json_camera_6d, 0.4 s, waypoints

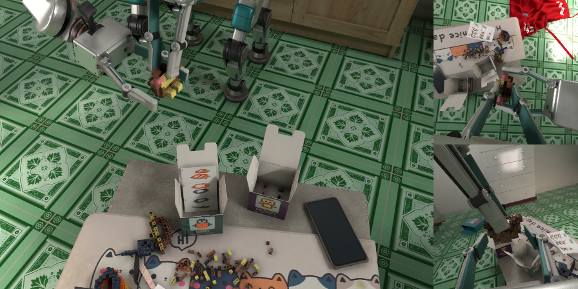R -96 -109 666, 83 55 -13, -52 66 -54, 86. L -94 -144 629, -16 80 57, -85 -41 33, 27. Camera 748, -1 -64 -77
{"right": {"position": [-0.096, -0.109, 0.666], "rotation": [0.213, -0.514, -0.831, -0.523, 0.659, -0.541], "gripper": 0.086}, "left": {"position": [-0.094, -0.144, 0.629], "rotation": [-0.495, 0.437, -0.751, -0.854, -0.405, 0.327], "gripper": 0.027}}

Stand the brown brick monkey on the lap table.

{"right": {"position": [-0.121, -0.125, 0.671], "rotation": [0.214, -0.511, -0.832, -0.525, 0.658, -0.540], "gripper": 0.086}, "left": {"position": [-0.066, -0.122, 0.623], "rotation": [-0.530, 0.421, -0.736, -0.830, -0.433, 0.351], "gripper": 0.022}}
